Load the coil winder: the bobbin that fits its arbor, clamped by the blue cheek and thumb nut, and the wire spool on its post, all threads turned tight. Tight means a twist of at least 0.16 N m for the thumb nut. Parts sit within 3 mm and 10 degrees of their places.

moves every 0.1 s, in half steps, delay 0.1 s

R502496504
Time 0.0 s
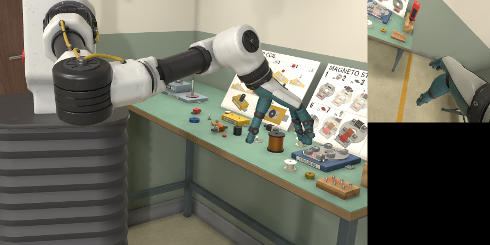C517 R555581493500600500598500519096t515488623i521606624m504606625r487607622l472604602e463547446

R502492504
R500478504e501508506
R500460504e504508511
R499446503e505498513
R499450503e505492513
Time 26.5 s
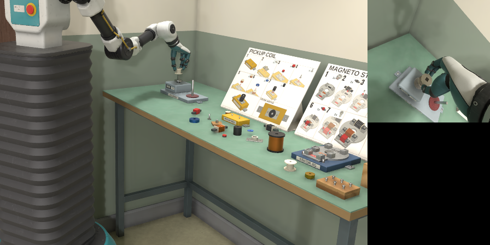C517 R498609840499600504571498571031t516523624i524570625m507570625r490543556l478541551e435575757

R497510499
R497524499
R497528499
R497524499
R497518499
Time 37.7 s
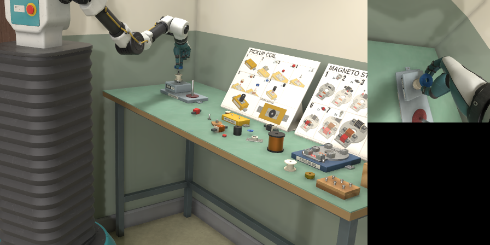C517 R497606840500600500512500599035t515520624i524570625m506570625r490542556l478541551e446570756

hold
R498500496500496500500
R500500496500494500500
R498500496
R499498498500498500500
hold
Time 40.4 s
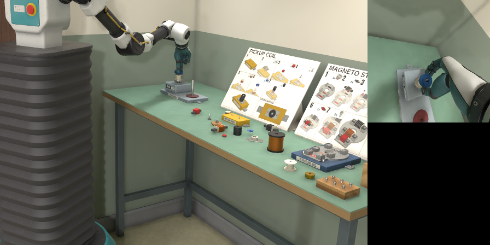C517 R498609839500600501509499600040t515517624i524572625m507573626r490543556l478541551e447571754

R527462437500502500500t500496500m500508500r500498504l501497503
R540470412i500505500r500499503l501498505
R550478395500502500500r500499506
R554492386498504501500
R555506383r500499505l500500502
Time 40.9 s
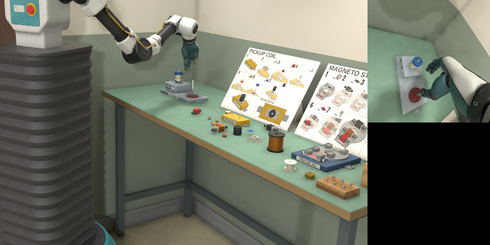C517 R510603815500600501512499599052t514513624i524581625m507581626r490541563l479539556e459575732

R552524387500502500500r500500502
R550538391500502500500r500500502l500500502
R545542403
R539538417500502500500l500500502
R526528440
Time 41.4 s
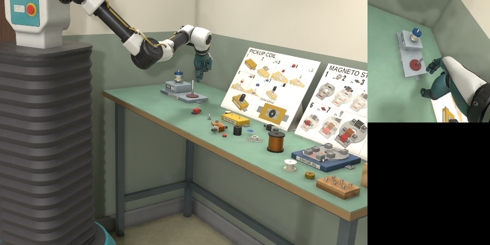C517 R523613788500600501513499599052t514513624i524581625m507581626r490541566l478539558e469571704

R516518462500502500500
R508508482
R502502492
hold
R499498498
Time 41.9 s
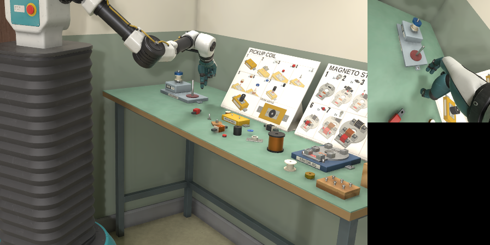C517 R526616782500600501514499599052t514513624i524581625m507581626r490541566l478539559e470569699

hold
hold
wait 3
R496496502
hold
hold
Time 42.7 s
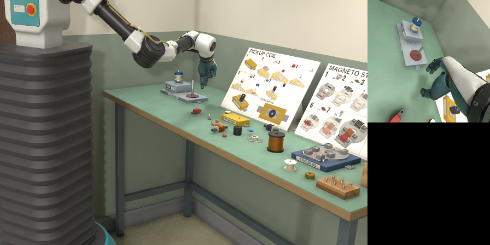C517 R526617782500600500514499599052t514513624i524581625m507581626r490541566l478539559e470569699

hold
B500498498
B498493493
B496485486
B494477479
B492471473
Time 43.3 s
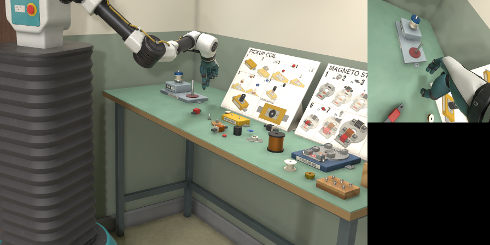C517 R531616775500600500517500599052t514513624i524581625m507581626r490541566l478539559e474569691

B491466469
B490463466
B490463465
B490464467
B491467470
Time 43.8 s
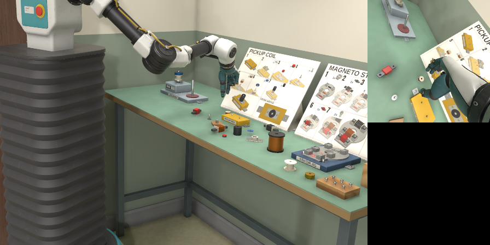C517 R551617740500600501529499596052t514513624i524581625m507581626r490541566l478539559e484569664

R495494503 B493472474
B494478479
B496486486
B499493494
B500494495
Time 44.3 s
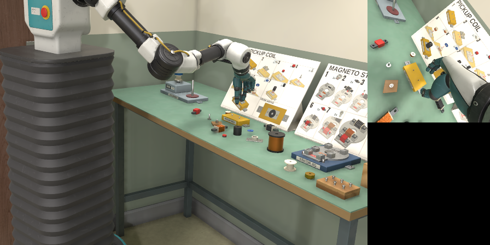C517 R561616717500600501537499593052t514513624i524581625m507581626r490541566l478539559e487569650

B500489490
B500480481
B499470474
B499464469
B499460465
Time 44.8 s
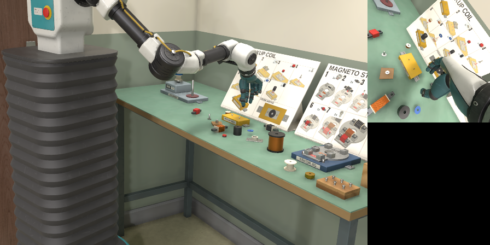C517 R570616701500600500542500591052t514513624i524581625m507581626r490541566l478539559e493569635

B499458463
B498460464
B498464467
B499469471
B500475478
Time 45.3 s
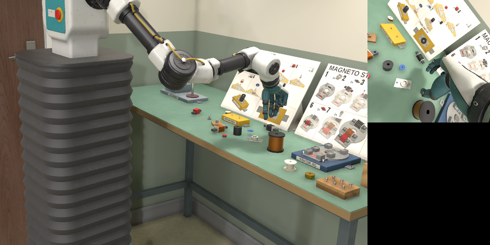C517 R584617662500600501554499584052t514513624i524581625m507581626r490541566l478539559e499569608

B500484486
B500493493
B501493493
B504484485
B506473475
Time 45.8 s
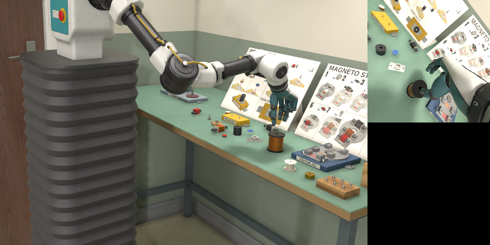C517 R587616650501600500558500581052t515513624i524581625m507581626r490541566l478539559e501569599

B508463467
B509456461
B509454458
B509456459
B508460463
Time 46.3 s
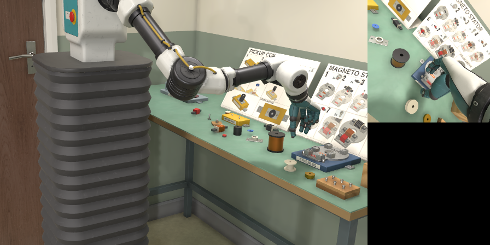C517 R601617610500600501569500573052t515513624i524581625m507581626r490541566l478539559e507569572

B506468470
B504478479
B502490490
hold
hold
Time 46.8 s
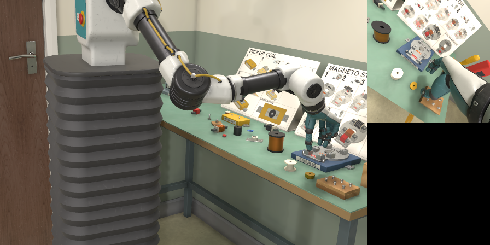C517 R604617587500600501574499567052t515513624i524581625m507581626r490541566l478539559e507569560

hold
hold
hold
hold
hold
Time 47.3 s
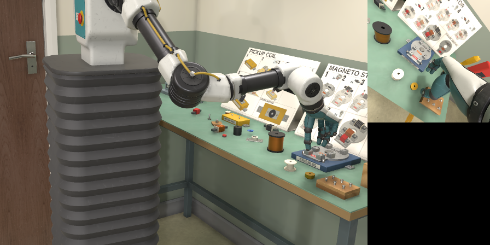C517 R604617588500600500574500567052t515513624i524581625m507581626r490541566l478539559e507569560

hold
hold
R496516500t500503500i500497500m500497499
R492538498t501507500m499496499r500500499
R489558497t501501500i500499500m500499500r500499500
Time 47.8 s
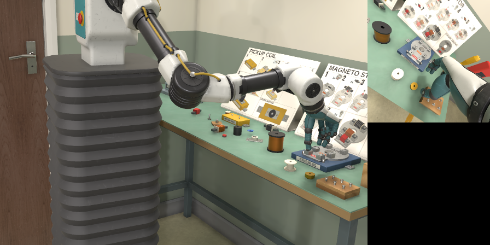C517 R603619588500600500574499567050t515514624i524579625m507579625r490541566l478539559e507570561

R489564497t501511499i499495499m500494499r500500499l501500499
R492552498498502501500t500498500i500499500m500500501r500500501l501500500
R496532500m500501500
R497516504l500500501
R498506501i500501500
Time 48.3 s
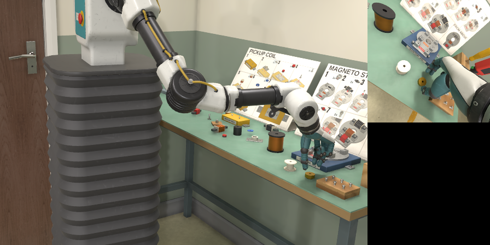C517 R602633587500600500575500566045t515517624i524577625m506577625r490540566l479539559e506574566

hold
R498498501
hold
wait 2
R499502503t500505500i500495500m500495500
R499510503502498499500
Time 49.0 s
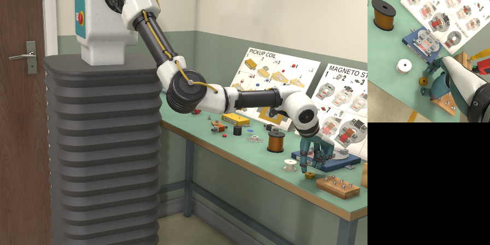C517 R602634587500600500575500566047t515516624i524577625m507578625r490540567l479539560e506575566

R498518501t500505500i500495500m500495500
R498520501t500504500i500495500m500495500
R496514502t500503500i500495500m500495500
R498506501t500503500i500495500m500495500
R498502501t500504500i500495500m500495500
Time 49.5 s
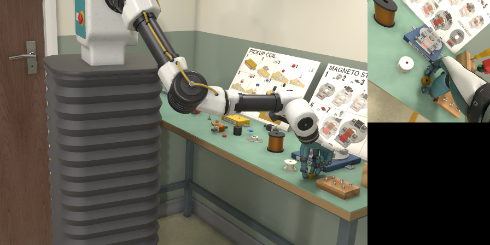C517 R602639587500600501574499567031t515522624i524569625m506569625r490540567l479539560e507576569

Ri500495500m500495500
Rt500504500i500495500m500495500
R498496501t500499500i500495500m500495500
Rt500501500i500499500m500499500
Rt500506499i499499499m500498499r500500499l500500499
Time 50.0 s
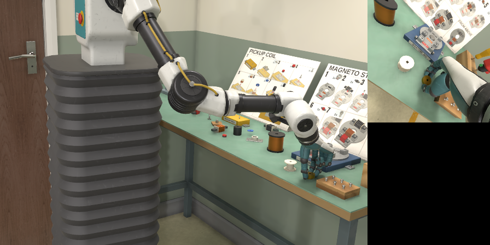C517 R602639587500600501574499567024t515524625i524562626m507563626r490540567l479539560e507576569

Rt501512498i499498499m500497498r500500497l500500497
Rt501512497i499496499l501500497
Ri499495499m499495498r500500497
Rt500510498i499494499m499494498r500500497l501501497
hold
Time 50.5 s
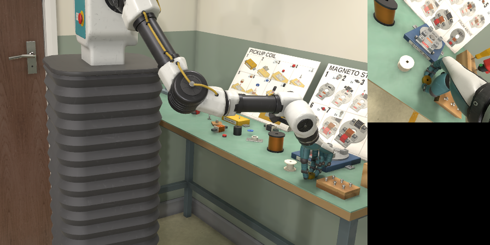C517 R602639587500600501574499567022t516527624i523563626m506564625r490540563l479539557e507576569

Rr500500497l500500498
Rr500500497l500500498
hold
Rr500501497l500501498
hold
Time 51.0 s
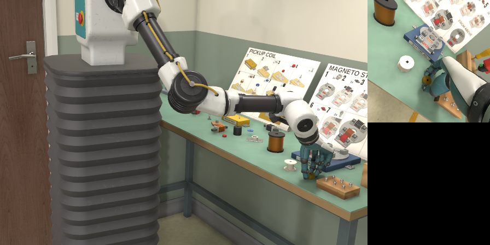C517 R602639587500600501574499567022t515526624i523562626m506564625r491540559l479540553e507576569

R498488501
R499470503r499501499l500501499
R502450512
R506434528
R513424548t500511497r500501499
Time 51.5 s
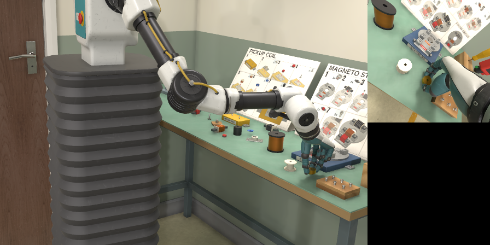C517 R603632589500600501574499567022t515526624i523562626m506564625r490542557l478541551e507574567

R518416561
R522412570
R522414570
R520420566
R516430555
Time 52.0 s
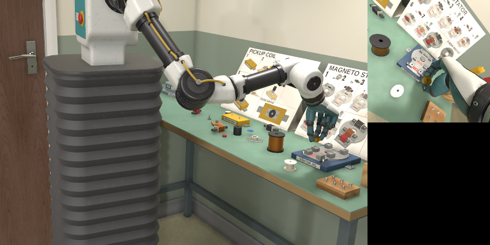C517 R608610605500600501574499567021t515526624i523562626m506564625r490542556l478541551e514574577

R511444542
R505464527
R502478517
R500486509
R497492504
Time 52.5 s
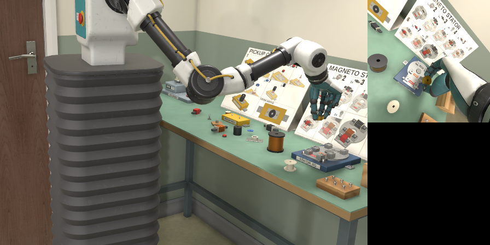C517 R611600614500600501574499567021t515526624i523562626m506564625r490542556l478541551e519573583

R499494503
hold
hold
Rt499510498i500495498r500501499
hold
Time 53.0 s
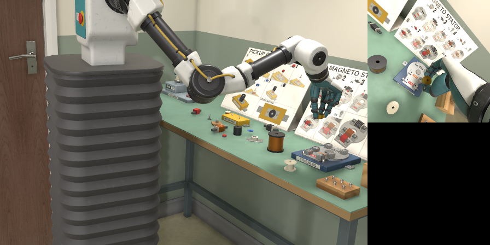C517 R612600614500600501574500567021t515526624i523562626m506564625r490542556l478541551e519573584

hold
B500501504
B500505515
B500511531
Rt502511497 B499516546
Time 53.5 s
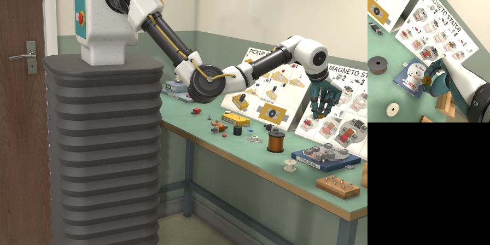C517 R612600620500600501572499569021t514526624i524561625m506564625r490543556l478541551e521573590

B499520558
B499523565
B499524568
R496496497 B499523567
B499520561
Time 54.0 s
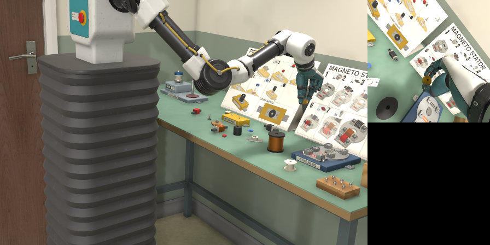C517 R607600670500600500554500584021t515526624i524562625m506564625r490543556l478541551e526573620

B499517551
B499513537
B500508521
B500503510
B502504514
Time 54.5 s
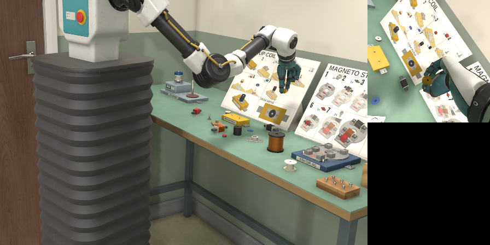C517 R598600700500600500542500591021t515526624i524562625m506564625r490543556l478541551e526573635

B504509529
B506514544
B507518556
B508522564
B508523569
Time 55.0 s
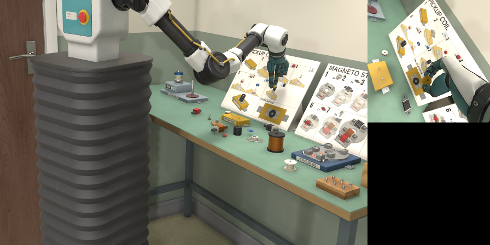C517 R587600730500600501527499596021t515526624i524562625m506564625r490543556l478541551e525573660

B508522567
B507520561
B506517552
B504512539
B503507523
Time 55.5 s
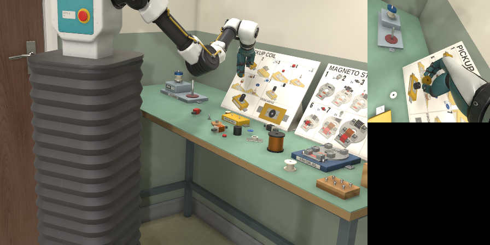C517 R562600774500600500505500600021t515526624i524562625m506564625r490543556l478541551e518573688

B502503511
B503503513
B506506527
B510510542
R490496508500500500500 B514514555
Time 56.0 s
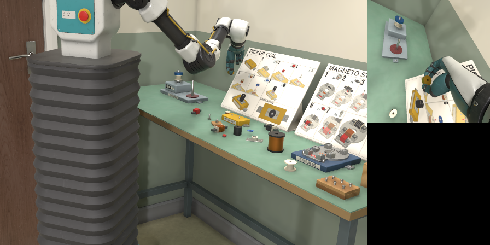C517 R552600787499600501497499600021t515526624i524562625m506564625r490543556l478541551e514573700

B516517564
B517518568
B516517568
B515515562
B513513553
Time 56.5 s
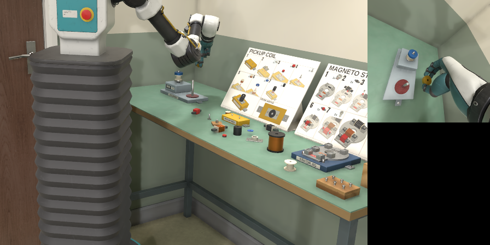C517 R514600827499600500473500596021t515526624i524562625m506564625r490543556l478541551e500573733

R502494495 B510510541
B505506525
hold
hold
hold
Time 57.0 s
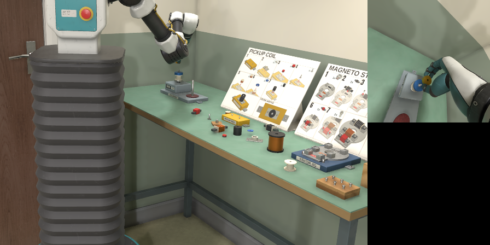C517 R496600841499600500463499593021t515526624i524562625m506564625r490543556l478541551e494573743

hold
hold
hold
hold
hold
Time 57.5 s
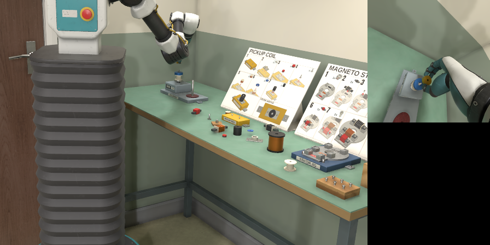C517 R496600840499600500463499593021t515526624i524562625m506564625r490543556l478541551e493573743

hold
R501510497502500499500
R503522496
R502524495503500501500
R499516498
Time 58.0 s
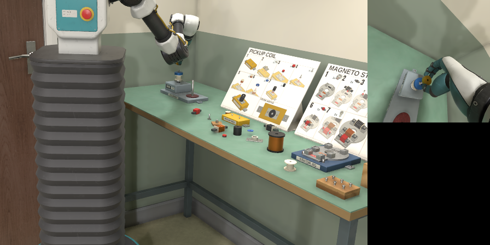C517 R497603840499600501463499593021t515526624i524562625m506564625r490543556l478541551e493574741

R499508498
R496502497
R498500496
hold
hold
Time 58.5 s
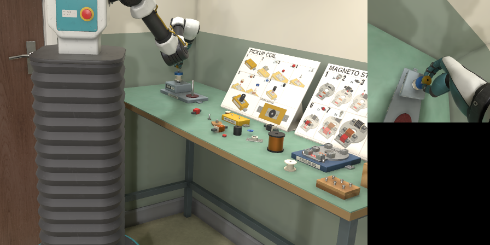C517 R497606840499600502463498593021t515526624i524562625m506564625r490543556l478541551e493575741

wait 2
R497498499499500498500
R497500499
R497504499t502510498i498495498m501494498
R498506496
R498506496
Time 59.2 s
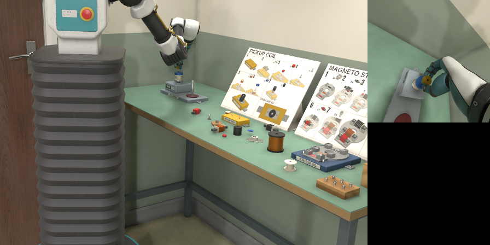C517 R497607840500600501463498593021t515526624i524562625m506563625r490543556l478541551e492575741

R499506498
R499506498
R496506497
hold
R498500496
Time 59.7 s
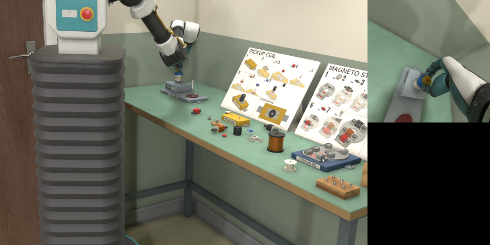C517 R497610840500600502463498593021t516526624i523562625m507563625r490543556l478541551e492576741

Rt500511498i500495499m499495498
R498498496
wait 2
R499498498500514500500
R497496499500528500500
R497498499500542500500
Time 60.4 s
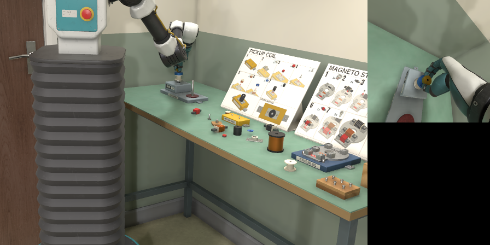C517 R497610840500600501472499596021t515526624i524562625m506564625r490543556l478541551e490577740

R497498499500550500500
R499498498502550499500
R499498498502544499500
R499498498500532500500
R499498498499520498500
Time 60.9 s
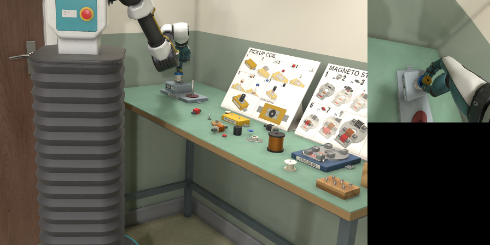C517 R497610840500600502512498599021t514526624i524561625m506564625r490543556l478541551e483581738

R499498498499510498500
hold
hold
R499498498498500501500t501508498i499497499m500495498
Rt500503500i500499500m500498500
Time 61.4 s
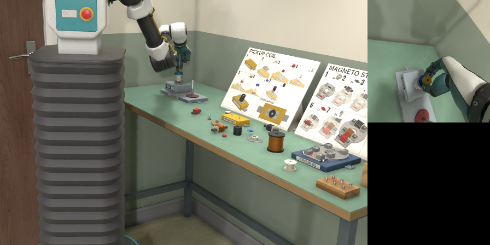C517 R497610840500600501517499599021t514526624i524562625m506564625r490543556l478541551e482582739

R501496493t500499500i500501500m500501500
R499496487t500497500i500503500m500503500
R497498481t500495500i500505500m500505500
R499498478t500486500i500517499m500515499r500498504l500500503
R513498474497496499500t501489500i500517499m500515498l500499503
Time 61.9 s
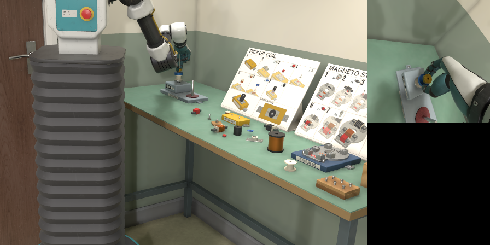C517 R497610838500600501517499599038t514520625i525572626m507574626r490543556l478541552e483583736

R528498476497492499500t501493500i498515499m499512498r500498507l501498506
R529496473500490500500i498507499m500503500r500500504
R520496466500490500500i498502500m500497501r500500502l500500503
R500496463500490500500i500496500r500500502l500500502
R482496467500490500500i501494501m500497500l500500502
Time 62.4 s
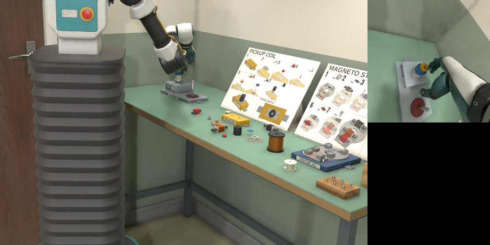C517 R503610830500600500509500600058t515513625i522589625m506582625r490541563l478540558e494581728

R469496476501488502500i501491501r500500502
R458496489501488502500i503490501r500500502
R449498498501486502500i505493500
R454498507498486501500i504500500
R463500520498488501500i501502500
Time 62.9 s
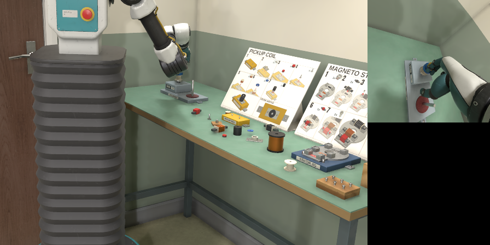C517 R495609827500600501499499600048t515513625i524577625m505575624r490541566l479539559e491583726

R475502530498488501500i500503500m502507502
R496504534498488501500m501510502
R514504533498488501500m501511503
R531502524500490500500m500510502
R544498514502490499500m499507501
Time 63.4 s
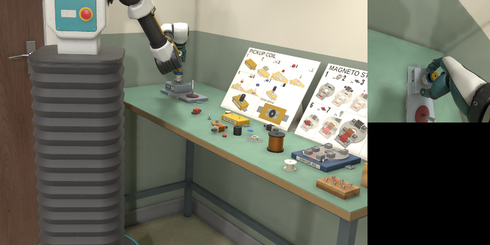C517 R494610834500600500489500599054t515513625i524580625m509585626r490541566l479539559e489581733

R546496505500490500500m498501500
R541494500500492500500m498497500
R537494489501492497500i498496500m499495499
R529496477499490498500i498492500m500495499
R512496468500490500500i498489500m500496499
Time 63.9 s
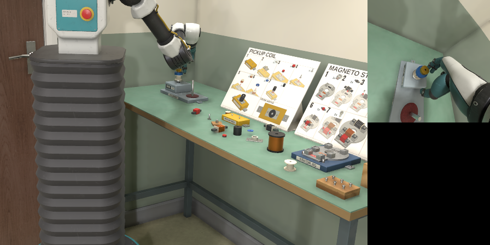C517 R505610834500600500480500598057t515513625i523589625m506582626r490541566l479539559e498576732

R496498463500490500500i499487500
R476498468500488500500i501487500
R462496477500488500500i501493500
R459498488500488500500i502499500
R461500496498488501500i501504500
